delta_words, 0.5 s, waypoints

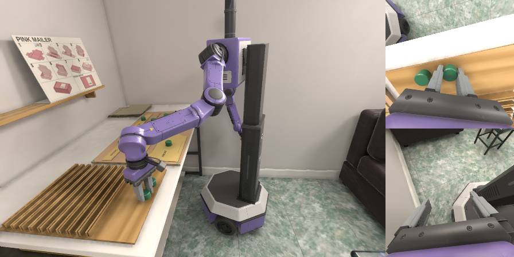R 458 820 1368, 52 75 -41, -42 -19 -89, 94. L -199 460 496, 0 100 0, -52 0 -85, 33. Base. Camera 1286, -3 41 91, 100 7 0

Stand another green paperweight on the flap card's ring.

R right 0 L right 4 up 51 away 65 tipaway 0 close 33 B500500500
